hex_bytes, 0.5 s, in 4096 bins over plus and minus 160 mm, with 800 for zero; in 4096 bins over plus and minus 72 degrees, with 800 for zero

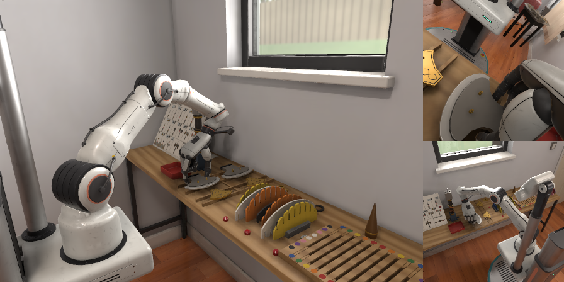R -83 529 1207, 1 100 0, -82 0 -57, 46, tips 22 20 177, 22 112 178, 9 62 106, -14 57 94, -30 56 84. Base. Camera 555, -1 29 96, 100 4 0

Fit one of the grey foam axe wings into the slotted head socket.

800800800800800800C618058978027FD789800800800800800800800800800800800800800
